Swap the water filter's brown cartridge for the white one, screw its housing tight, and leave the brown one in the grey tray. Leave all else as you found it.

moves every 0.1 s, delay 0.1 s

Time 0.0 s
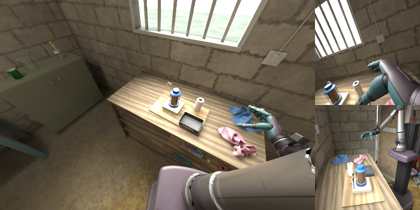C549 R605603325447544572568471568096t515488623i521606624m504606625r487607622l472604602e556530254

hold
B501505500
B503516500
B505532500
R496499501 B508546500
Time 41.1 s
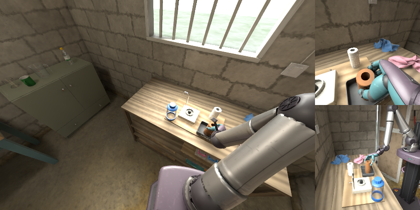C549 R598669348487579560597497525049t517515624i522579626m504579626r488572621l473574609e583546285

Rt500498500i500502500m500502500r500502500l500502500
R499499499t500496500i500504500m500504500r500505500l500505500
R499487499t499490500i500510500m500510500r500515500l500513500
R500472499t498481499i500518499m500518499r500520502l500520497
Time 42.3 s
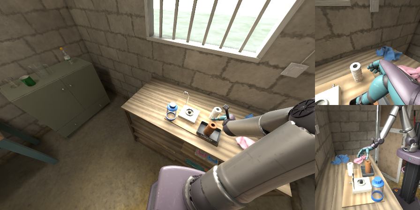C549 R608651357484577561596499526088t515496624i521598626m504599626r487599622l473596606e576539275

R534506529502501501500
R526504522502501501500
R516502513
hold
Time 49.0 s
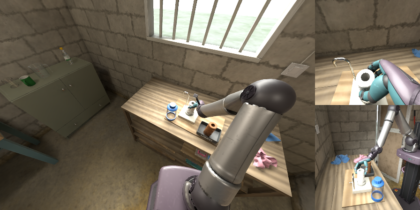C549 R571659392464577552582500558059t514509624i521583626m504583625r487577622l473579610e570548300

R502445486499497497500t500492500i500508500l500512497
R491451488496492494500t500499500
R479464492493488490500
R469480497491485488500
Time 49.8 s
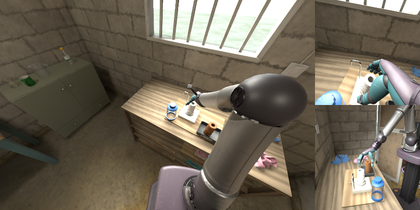C549 R559640388470589533565494576080t515499624i521594626m504594625r488595622l473593608e549535286

R462498501491483486500
R461498501491483486500
R461498501491483486500
R461498501491483486500
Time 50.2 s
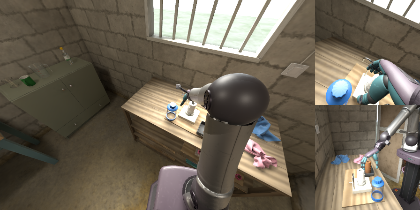C549 R546640388480596518547494588080t515499624i521594626m504594625r488595622l473593608e535535287

R462498501491483486500
R465499501492484487500
R469499500493486489500
R476500499495489492500
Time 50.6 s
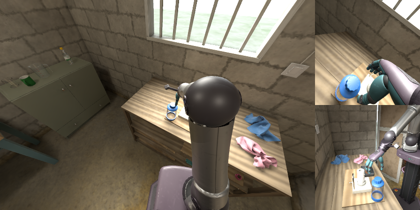C549 R534639388493600505529497596080t515499624i521594626m504594625r488595622l473593608e525537287

R483499499496492494500
R490499499
R495499499499498498500
R499499499
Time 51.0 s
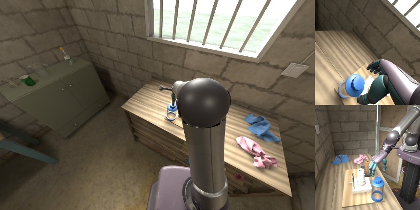C549 R529639388500600500521500598080t515499624i521594626m504594625r488595622l473593608e521538287

hold
hold
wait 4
R502510499t500506500i500497500m500495500r500495500l500497501
R502520499
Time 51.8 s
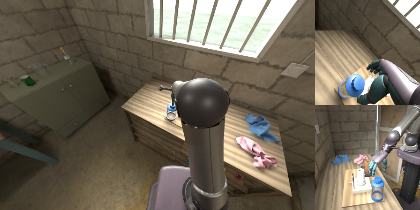C549 R529639389500600500520500598080t515499624i521594626m504594625r488595622l473593608e520538287

R502529499t500506500i500497500m500495500r500495500
R501531499i500497500m500497500r500497500
R501530498i500497500
R501525498i500497500
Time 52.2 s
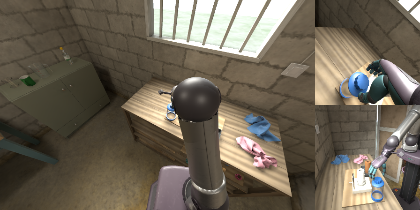C549 R529649389500600500520500598068t515506624i521590626m504588625r488589622l473588610e519541292

R501517498t500505500i500499500m500499500
Rt500500501i500499500
R501502499t500499500
hold
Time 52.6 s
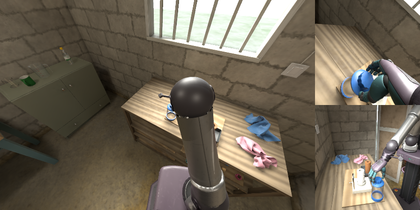C549 R529654388500600500520500598065t515507625i521588626m504587625r488588622l473588610e518543295

hold
R501499499500499500500t500511500i500490500m500488500r500488500l499491500
R501499499500498500500t500513500
Rt500512500i500490500m500488500r500488500l499492499
Rt500510500i500488500r500488500l500492499
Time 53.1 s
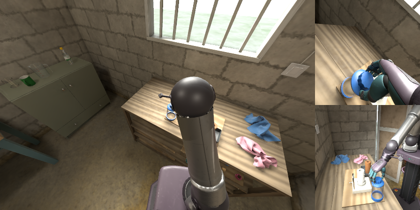C549 R529654388500600500519500598050t515515624i521580626m504578626r488579622l473580610e519543296

Rt500499500i500499500m500499500r500495500l500495500
Rt501515497i500493498m500496498
Rt503532491i499485496m500492497
R501497499500499500500t505542484i499477494m501488496
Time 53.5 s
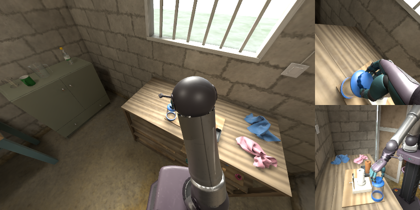C549 R529654388500600500519500598044t515517624i521577626m504575626r488571622l472573610e520543296

R501487499500495501500t504540485m501487496
R501474499500489501500t504540484i499473493m501484495r500497500l500497500
R501458499500483500500t504540485
R501447499500479500500
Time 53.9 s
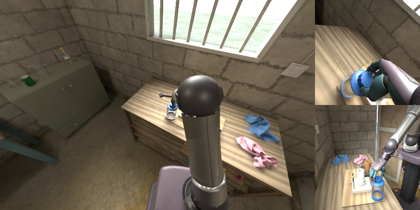C549 R529653388500600500516500599041t515521624i521578625m504576625r488571622l472573610e524541294

R501440499500477500500
R502438499500476500500
R504439499501475500500
R506442499501474501500e526494483
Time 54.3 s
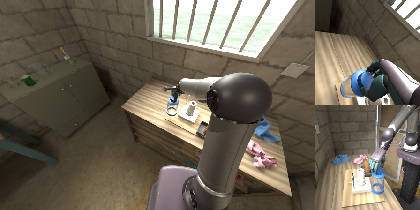C549 R529634388500600499489501599041t515520624i521577625m504576625r488568622l472570610e539535286

R512449500500474501500
R518456501500474501500
R526465502500475500500
R532473502500475500500
